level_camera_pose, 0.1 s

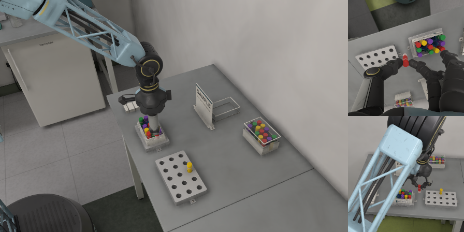R -106 754 760, 0 100 5, -8 -5 100, 13, tips 0 -20 175, 30 95 176, 0 16 178, -30 103 173. Base. Camera 910, -4 68 73, 100 5 0
R474688440500600505492495600013t500500500i500500500m500500500r500500500 B500500500

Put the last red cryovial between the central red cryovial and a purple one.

R469688453499600506478494597000t500507497m500488496r500505496
